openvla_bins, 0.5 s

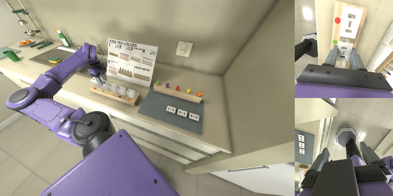R 361 197 151, 0 64 77, 15 76 -63, 94. L -314 -117 694, 0 65 76, 37 -71 60, 38. Head 46 50. Camera 562, 0 -64 -77

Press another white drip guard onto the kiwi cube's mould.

128 128 128 128 128 128 255 128 130 131 128 128 128 78 128 128
